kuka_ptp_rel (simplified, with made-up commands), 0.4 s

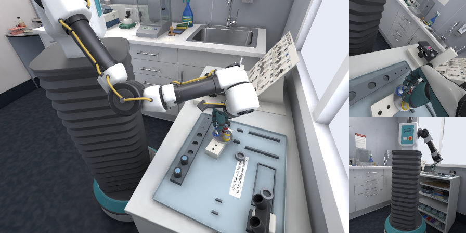R joints 24 29 79 65 -101 -81, 455 -333 905, 0 1 -100, 11 99 1, 17, tips 15 31 124, 24 62 126, 6 63 125, -10 41 66, -22 39 59. Torso joints 449. Base. Camera 224 -801 1382, 11 76 -65, 99 -16 -3

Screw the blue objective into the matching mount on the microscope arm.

PTP_REL {A1 -9.53, A2 3.84, A3 11.29, A4 0.14, A5 15.18, A6 22.08}
GRIP(0.2)
SET_thumb({thumb_x 1.0, thumb_y 5.3, thumb_z -1.7})
SET_index({index_x -0.4, index_y -3.4, index_z -2.0})
SET_middle({middle_x 0.0, middle_y -2.1, middle_z -1.6})
SET_ring({ring_x 0.0, ring_y -0.1, ring_z -1.3})
